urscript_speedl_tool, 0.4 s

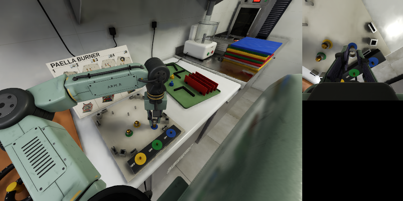R 17 417 318, 1 100 0, 100 -1 1, 23. Base. Head -40 43. Camera 488, 0 68 73, 100 0 0

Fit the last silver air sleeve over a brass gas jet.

speedl(in_tool([0.002, -0.002, 0.062, 0.01, 0.00, 0.00]), a=5)
rq_move(255)
set_base([0.000, 0.000, 0.000])
set_head([0.00, 0.00])
